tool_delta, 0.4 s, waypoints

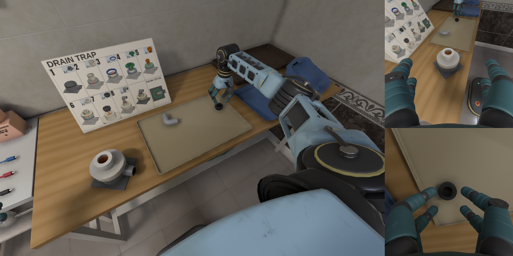R 136 517 589, 0 100 -1, -96 0 -27, 38, tips 18 -27 131, 19 27 131, -19 27 131, -19 -27 131. L -429 341 103, 60 47 65, 73 0 -68, 112, tips 19 66 131, 19 -66 131, -19 -66 131, -19 66 131. Base. Head -32 52. Camera 1388, 0 79 62, 100 0 0

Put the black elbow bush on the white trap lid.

R495497544501498501501t500500500i500500500m500500499r500500500 L500500499500500500500m500500500r500500500 B500500500
